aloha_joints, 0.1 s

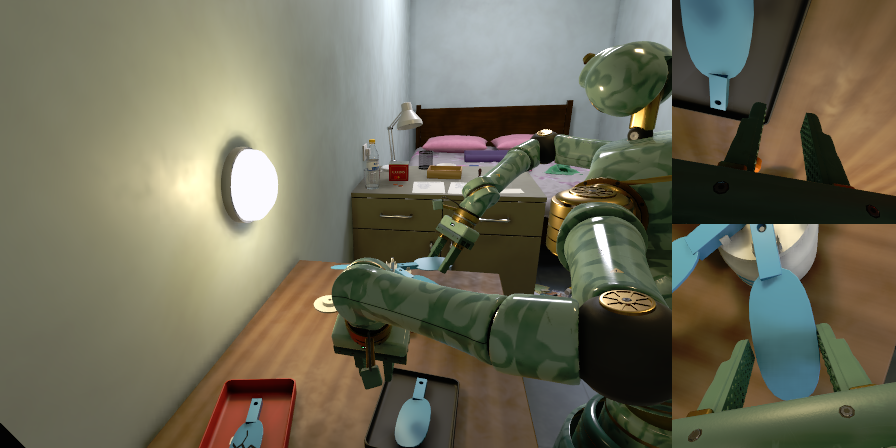R joints 108 15 -107 106 -123 51 23, 488 86 848, 22 51 -83, 91 -42 -1, 55. L joints 103 121 -98 118 -99 84 -88, 302 503 853, 22 -30 -93, 84 55 2, 32. Torso joints 212. Base. Camera -99 898 1317, 73 -59 -34, -64 -76 -5
[1.802, 2.105, -1.708, 2.065, -1.729, 1.464, -1.528, 0.29, 1.893, 0.263, -1.874, 1.856, -2.152, 0.885, 0.404, 0.50, 0.212, 0.000, 0.000, 0.000]

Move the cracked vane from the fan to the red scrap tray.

[1.776, 2.188, -1.729, 2.232, -1.739, 1.414, -1.488, 0.29, 1.895, 0.263, -1.873, 1.856, -2.152, 0.885, 0.404, 0.50, 0.212, 0.000, 0.000, 0.000]
